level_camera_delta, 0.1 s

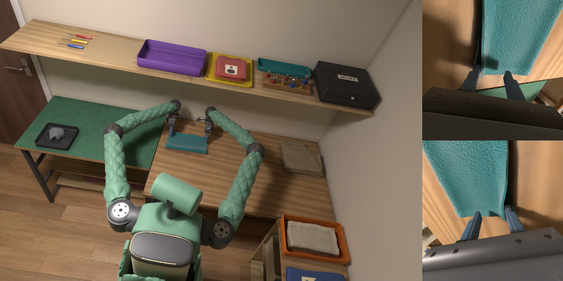R 183 1509 1406, -5 91 -42, 11 42 90, 47. L -79 1508 1438, -5 91 -42, -11 -42 -90, 48. Base. Camera 1547, 11 73 68, 99 -15 0

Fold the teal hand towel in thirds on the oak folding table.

R501497502 L501496501 B500500500
